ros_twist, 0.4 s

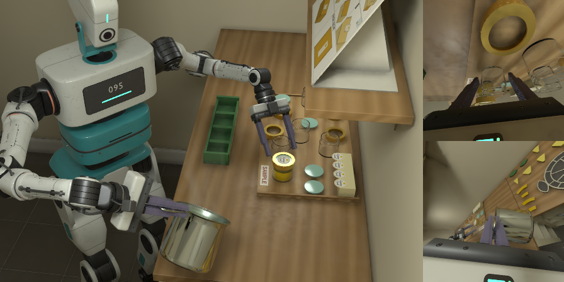R 638 -106 289, 20 82 -54, 18 -58 -80, 6. L 388 467 37, 68 -19 -71, 27 96 0, 86. Base. Camera 1497 -656 1290, -63 47 -61, 61 80 -1

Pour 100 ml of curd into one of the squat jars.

right_twist: {linear: {x: 0.000, y: 0.000, z: 0.000}, angular: {x: 0.00, y: 0.00, z: 0.00}}
right_gripper: {position: 0.000}
left_twist: {linear: {x: 0.000, y: 0.000, z: 0.000}, angular: {x: 0.00, y: 0.00, z: 0.00}}
left_gripper: {position: 0.058}
cmd_vel: {linear: {x: 0.000, y: 0.000}, angular: {z: 0.000}}
